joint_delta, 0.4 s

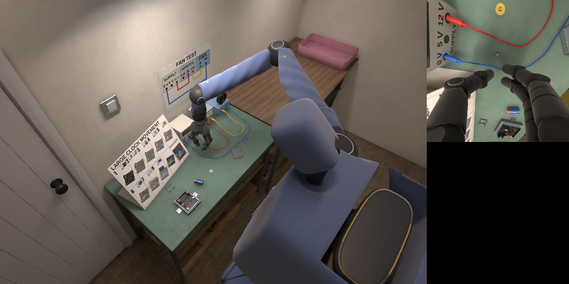R joints 100 41 -116 108 -68 3 -43, 717 -226 85, -3 3 -100, -95 -33 2, 15, tips 0 -19 177, 15 18 178, -15 18 178. Torso joints 731. Base. Camera 2 434 1233, 44 -48 -76, -74 -68 -1

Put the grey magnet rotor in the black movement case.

R470476491423487565449500t500500500 B500500500
